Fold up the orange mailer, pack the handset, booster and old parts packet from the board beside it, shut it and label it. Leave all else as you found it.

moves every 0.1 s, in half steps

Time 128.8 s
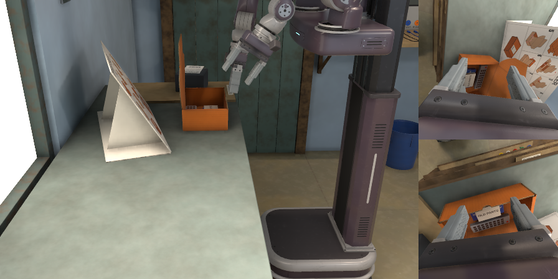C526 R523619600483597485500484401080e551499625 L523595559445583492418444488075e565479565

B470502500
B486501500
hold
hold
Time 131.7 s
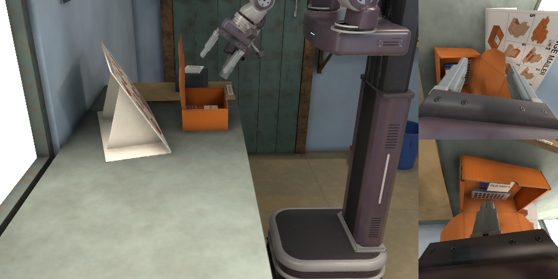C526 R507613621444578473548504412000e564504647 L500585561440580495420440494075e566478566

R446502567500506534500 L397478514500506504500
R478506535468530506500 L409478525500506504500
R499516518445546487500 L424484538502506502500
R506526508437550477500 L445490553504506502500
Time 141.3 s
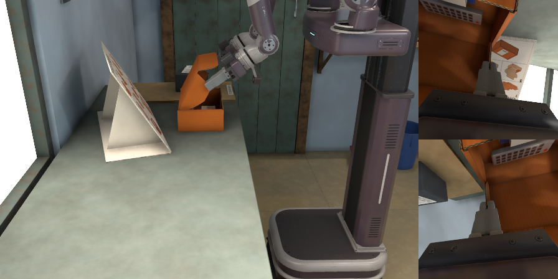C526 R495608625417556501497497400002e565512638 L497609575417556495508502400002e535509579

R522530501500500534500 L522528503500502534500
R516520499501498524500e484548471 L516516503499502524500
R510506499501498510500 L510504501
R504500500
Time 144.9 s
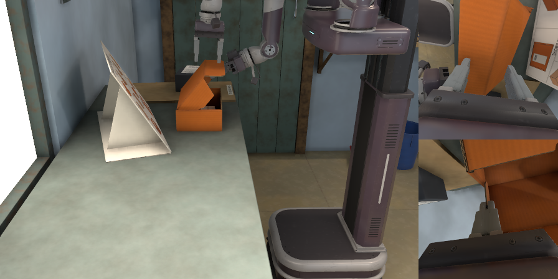C526 R498613625409541500498497400002e564522633 L498594602493600499400493498066e547486588

L502510500
L504530498502502500500
L502534498502504500500
R502498500500500500519 L498528498
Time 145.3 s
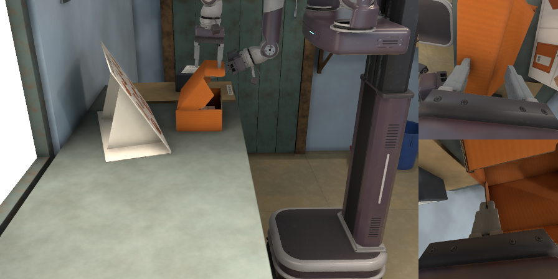C526 R498613625409541500499497400002e564522633 L498599602493600500400493500066e544489589

R502498502 L498516498
R500498504
R510494503e494494494 Le498504502
R528488504e501486488 Le498504502
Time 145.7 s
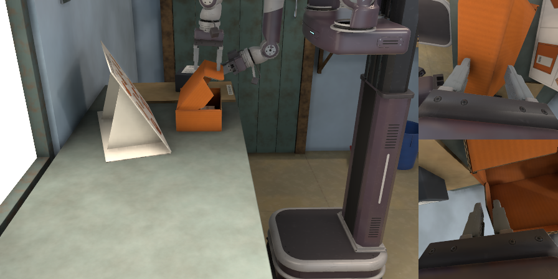C526 R499613625409541500499497400021e563522633 L497601602494600500400494500066e543490589

R544484504 L502504500
R554482505500500502488e519482485 Le498504500
R541496518491498490500e498476504 Le500502502
R514514533480494471500
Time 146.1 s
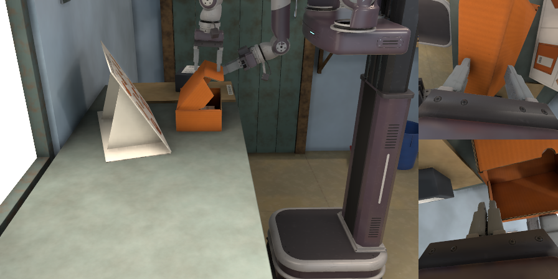C526 R509610627410543498499495400007e566517632 L497601602493600500400493500066e543491589

R488524531470492462500
R471526514464492460493
R462526500464492464500
R462528492466492470500
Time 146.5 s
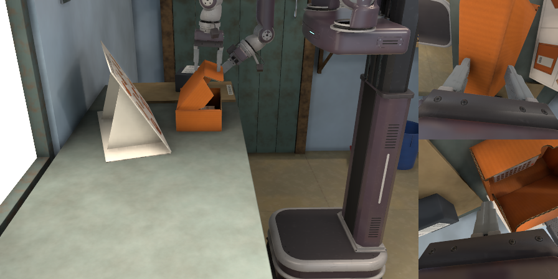C526 R504615631424562482501473404000e557512647 L497602602493600500400493500066e543491589

R469536488477494479500
R481544487487496491500
R491534490
R500514494
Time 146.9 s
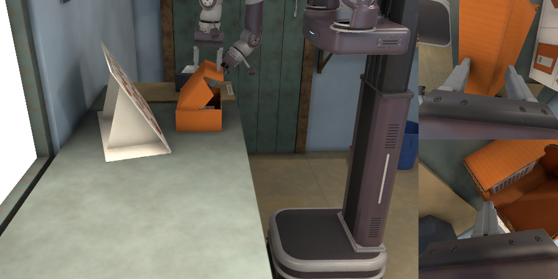C526 R498624629433568470500459409000e552518651 L497601602493600500400493500066e543490589

hold
hold
R502506498
R502508498 L492508498
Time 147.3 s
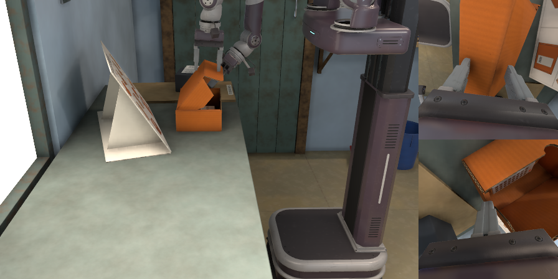C526 R498624629433567469500459409000e551518651 L497601602493600500400493500066e543491589

R502512498 L484516499
L486520499
L492524498
L498528498
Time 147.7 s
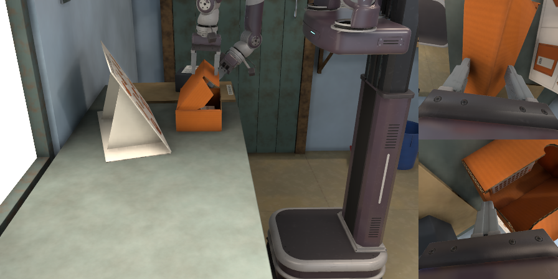C526 R498624629432567469501458409000e551519651 L495606602494600500400494500066e540495589

L500534498498500502500
L502536498
L506538498500500502506
L504540498
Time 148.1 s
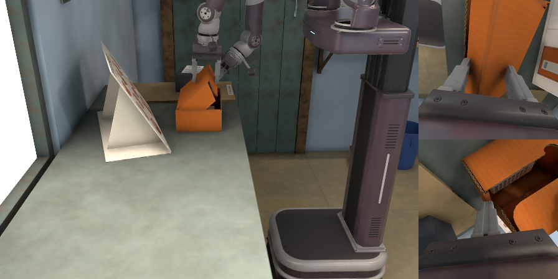C526 R498624629432567469501458409000e551519651 L496612602493600500400493500066e538500590

L500538498500500500523
L496538498
L492534498
L494524498
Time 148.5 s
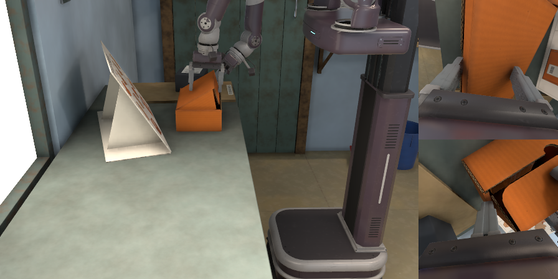C526 R498624629432567469501458409000e551519651 L495620602493600500400493500089e536506590

L496514498500500500500
hold
hold
R500514498 L500512500500500496505
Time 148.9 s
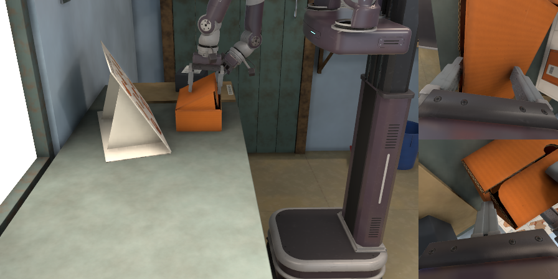C526 R498624629432567469501458409000e551519651 L495621602491600500400491500089e536507591

R502516498 L500518500
L500522498
L502520498
hold
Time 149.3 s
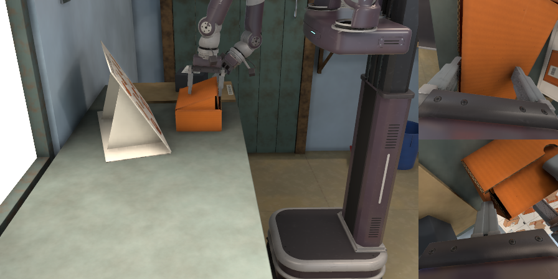C526 R498624629432566469501458409000e551519651 L495623602491600500400491500094e535508591

hold
hold
L512504499500500492500
L522498499499500488500
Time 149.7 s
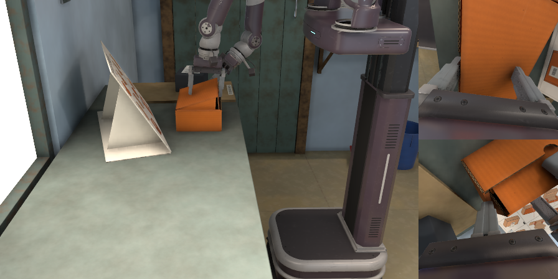C526 R498624629432566469501458409000e551519651 L496623602492600500400492500094e535508591

L528494498501500486500
R502516498 L530496500501500486500
L522502499499500488500
L514510499499500488500
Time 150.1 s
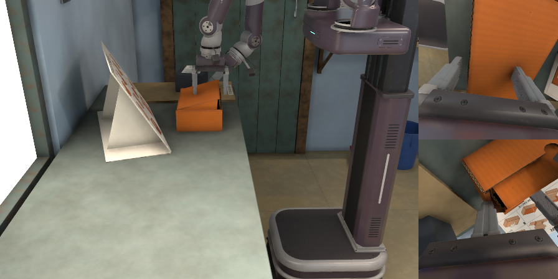C526 R498624629432567469501458409000e551519651 L500622602498600500400498500094e536507591

L510516499499500488500
L508516500499500490500
L506516498500500492500
L506516498500500492500
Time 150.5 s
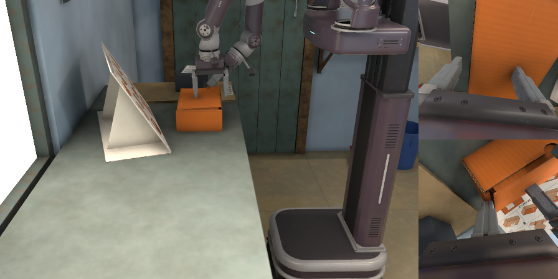C526 R498624629432567469501458409000e551519651 L501625602504600500400504500094e534510591

L506514498500500492500
L506512498500500492500
hold
hold
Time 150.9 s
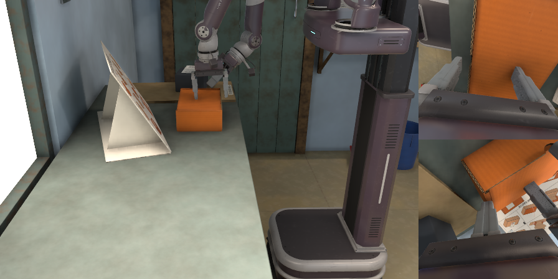C526 R498624629432566469501458409000e551519651 L501626602506600500400506500094e534512591

R506504506 L504490498
R509488518508498500526 L504468496500500494496
R508452540529488520500 L499458486502500498500
R505418562550480539535 L501460476504500500495
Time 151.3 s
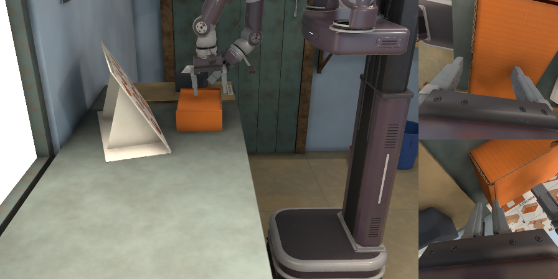C526 R498620634430565472506467406026e553515653 L500621600508600500400508500090e535507589

R500424574552480527500 L500466468504498500500
R492450575540484500500 L496474462504498500494
R484476575523488473500 L488478457504500502500
R482492575508490458500 L487482455504500502494
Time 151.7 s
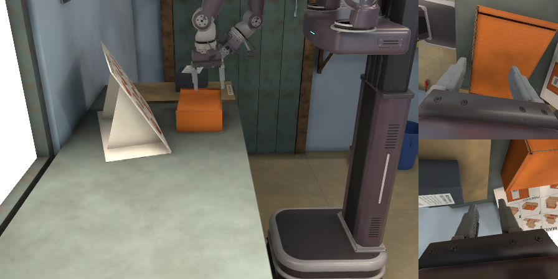C526 R497608650431570481521495402038e557502662 L499615592507600504400507500079e535502582

R484498571496494456500 L492484460504498502500
R488500567490498459503 L494484464
R489502561486498463500 L494486466502500502495
R487504559478500465500 L492486466504500502500
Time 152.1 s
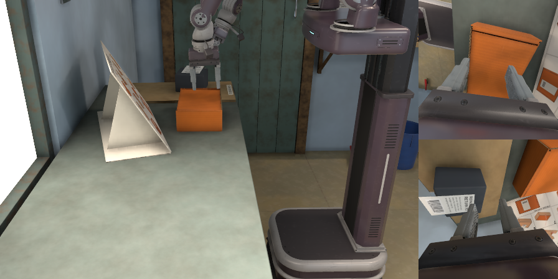C526 R493609665457586474521482404041e545495675 L497612584506600507400506499068e536500576

R485504559472500467500 L494486466504500502500
R485504563468502468500 L494484464502500504494
R486504573458504466500 L494482458504500504500
R486504581450508469500 L491480454504500504494
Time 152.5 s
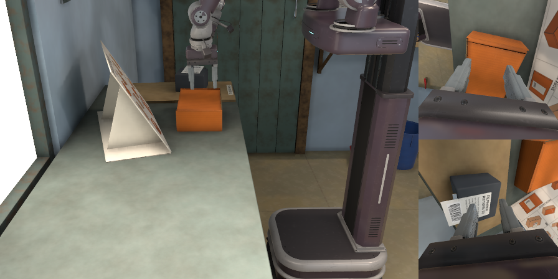C526 R490610677476586456513458410041e538504693 L495609577504599509400504499062e537497569

R487506585447512475500 L489480453504500504500
R486506579447514481500 L492480456504500504494
R486504565453516489500 L492484460
R485502559458518492500 L494486462502500502500
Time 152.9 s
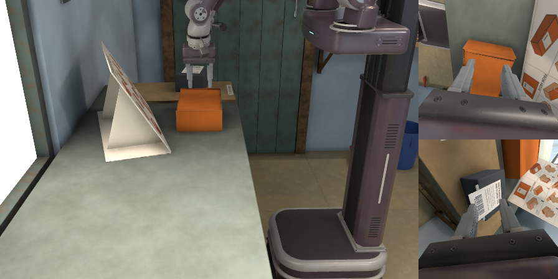C526 R487611696486566427495426433041e540532710 L492605567501599513400501499050e538496563

R490500539470514496500 L497490474502500502500
R499498510486506501500 L499494488
hold
hold
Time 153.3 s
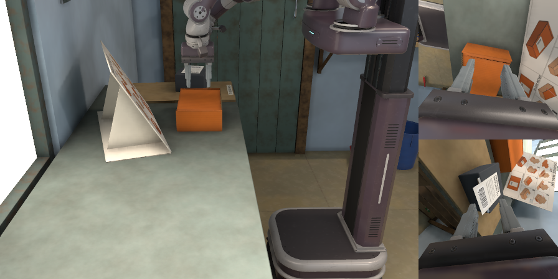C526 R485612703482553417488415448041e544549714 L491603563500599514400500499050e538495560

R500498496
hold
hold
L502502498
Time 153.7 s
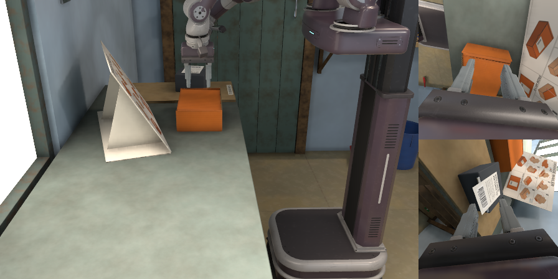C526 R485612703482553417488415448041e544549713 L491603563500599514400500499050e538495560

hold
hold
R502500496500502500500
R499518490500510500500
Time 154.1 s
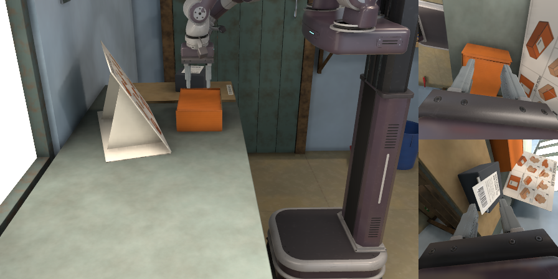C526 R485612702481553417488415448041e544549713 L491603563500599514400500499050e538496560

R497538482500518500500 L502498498
R499544478500518500500
R499540476
R490522464502494500500
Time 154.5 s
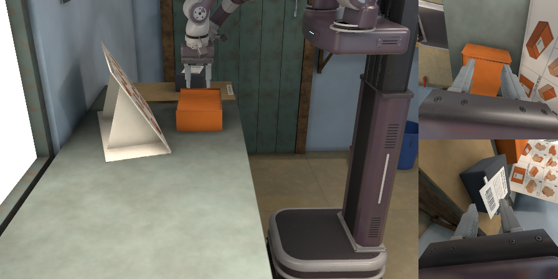C526 R484621698473553419483415450041e543548713 L491603563500599514400500499050e538496560

R485506455502482500477
R490498470500486500500
R500494496500496500471
R506492508
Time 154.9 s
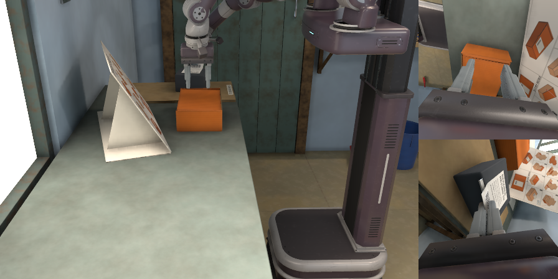C526 R481622692480553418487415449006e541554708 L491603563500599514400500499050e538496560

R509502514
hold
hold
R504506508
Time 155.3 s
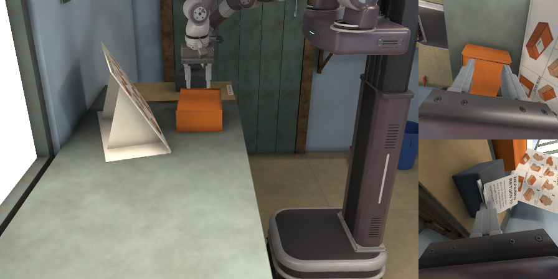C526 R482621693480552417488414450000e542555709 L491603562500599514400500499050e538496560

hold
hold
R504490508
R504474508
